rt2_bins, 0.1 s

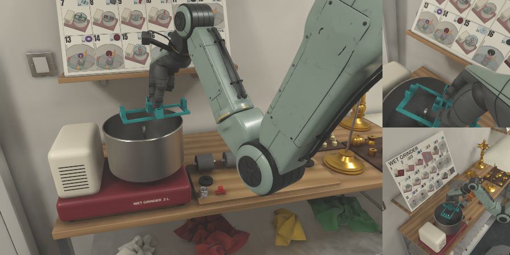R 577 -217 290, 17 20 -97, 75 -66 0, 8, tips 21 37 148, 22 75 151, 8 54 76, -13 52 67. Base. Camera 115 381 562, 45 -78 -43, -87 -49 -3

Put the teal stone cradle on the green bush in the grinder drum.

0 134 134 127 127 128 119 255 128 128 128 128 128 128 128 128 128 128 128 128 128 128 128
